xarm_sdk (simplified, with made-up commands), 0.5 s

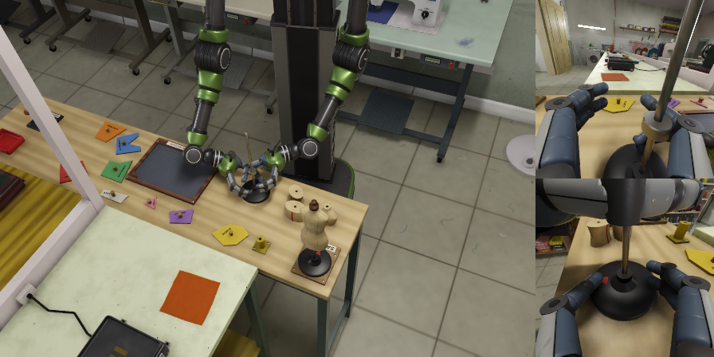R 497 -64 26, 42 84 -33, 90 -41 13, 60, tips 0 -40 145, 12 38 147, -12 38 146. L 547 -41 112, 93 -36 1, -36 -93 0, 44, tips 0 31 145, 12 -31 147, -12 -31 146. Base. Camera 1456 348 1338, -59 -22 -78, -25 96 -8
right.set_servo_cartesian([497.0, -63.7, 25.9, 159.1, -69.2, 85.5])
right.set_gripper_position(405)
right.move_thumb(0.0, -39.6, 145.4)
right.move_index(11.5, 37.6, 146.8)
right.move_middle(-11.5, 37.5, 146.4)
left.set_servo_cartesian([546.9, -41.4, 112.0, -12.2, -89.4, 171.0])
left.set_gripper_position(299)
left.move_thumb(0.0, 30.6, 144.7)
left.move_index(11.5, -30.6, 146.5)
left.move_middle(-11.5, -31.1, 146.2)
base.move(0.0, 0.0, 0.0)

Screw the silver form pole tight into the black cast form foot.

right.set_servo_cartesian([493.9, -65.2, 8.1, 159.7, -66.4, 84.5])
right.set_gripper_position(443)
right.move_thumb(0.0, -41.0, 145.9)
right.move_index(11.5, 37.6, 146.2)
right.move_middle(-11.5, 45.8, 146.9)
left.set_servo_cartesian([499.4, -48.4, 109.4, -1.8, -89.8, 160.3])
left.set_gripper_position(268)
left.move_thumb(0.0, 24.9, 144.0)
left.move_middle(-11.5, -31.2, 146.1)
